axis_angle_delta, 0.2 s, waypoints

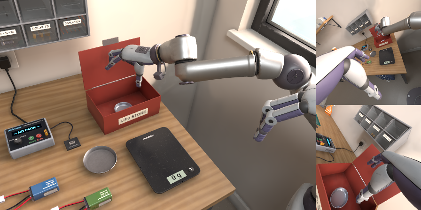R 798 -176 169, 38 -8 -92, 93 7 37, 103, tips 16 -9 137, 28 111 138, 5 111 138, -11 31 88. L 302 108 408, 0 0 -100, -99 14 0, 106, tips 17 12 136, 28 -115 137, 5 -116 138, -18 -116 134. Camera 433 466 723, 25 -69 -68, -91 -41 9

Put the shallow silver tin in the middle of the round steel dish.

right position: -1.3 0.5 -7.0; rotation: 0.06 0.96 0.27 12.3; gripper: 10.3; thumb: 0.0 0.0 0.0; index: 0.0 -0.1 0.0; middle: 0.0 0.0 0.0; ring: 0.0 0.0 -0.1
left position: 0.0 0.0 0.0
